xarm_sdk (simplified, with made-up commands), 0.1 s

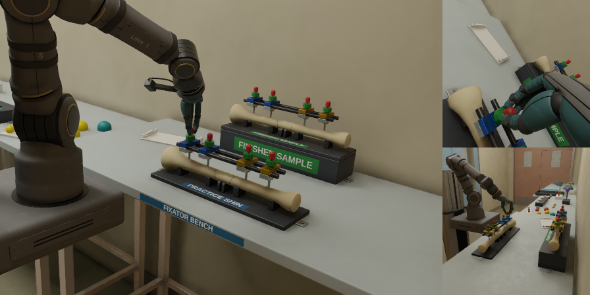R 375 -101 135, 7 2 -100, 91 41 7, 6, tips 12 28 104, 21 47 105, 6 46 105. Base. Camera -392 -775 423, 76 57 -31, 62 -78 7
arm.set_servo_cartesian([375.2, -100.6, 135.3, 175.9, 0.7, 114.2])
arm.set_gripper_position(61)
arm.move_thumb(12.5, 28.4, 104.4)
arm.move_index(20.5, 47.2, 105.5)
arm.move_middle(5.7, 46.3, 105.5)
base.move(0.0, 0.0, 0.0)

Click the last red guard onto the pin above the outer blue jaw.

arm.set_servo_cartesian([375.2, -100.7, 134.7, 175.9, 0.7, 114.3])
arm.set_gripper_position(85)
arm.move_thumb(12.5, 27.4, 104.4)
arm.move_index(19.5, 49.2, 105.4)
arm.move_middle(5.7, 48.3, 105.5)
base.move(0.1, 0.2, 0.0)
